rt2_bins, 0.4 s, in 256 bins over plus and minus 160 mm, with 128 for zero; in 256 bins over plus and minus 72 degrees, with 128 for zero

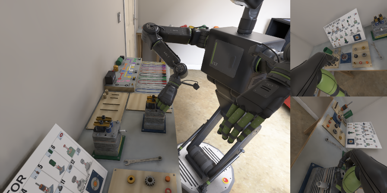R 410 -23 115, 26 -21 -94, 70 71 4, 3, tips 17 35 106, 19 60 108, 6 45 63, -10 43 56, -22 41 51. L 405 345 339, 0 0 -100, -100 0 0, 96, tips 15 12 123, 21 -106 124, 4 -106 125, -13 -107 122, -28 -104 102. Base. Camera 780 530 652, -36 -74 -56, -90 43 2

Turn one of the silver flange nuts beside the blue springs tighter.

0 128 129 128 128 128 128 226 129 124 128 127 131 128 128 127 133 128 127 131 128 128 131 128 128 128 128 128 128 0 128 128 128 128 128 128 128 128 128 128 128 128 128 128 128 128 128 128
